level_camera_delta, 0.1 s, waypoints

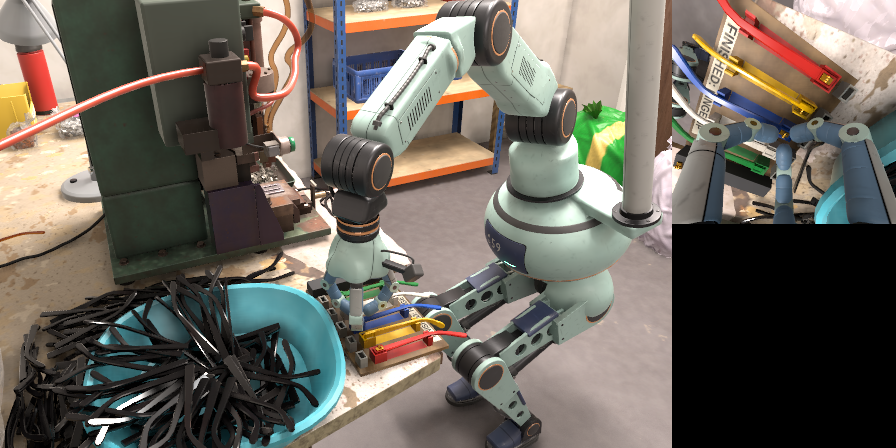R 21 563 708, 0 100 1, -91 0 -41, 16, tips 0 -16 133, 14 8 133, -14 8 133. Base. Camera 593, -1 49 87, 100 3 0

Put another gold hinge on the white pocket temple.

R501495505500495500501t500500500i500500500m500500500 B500500500
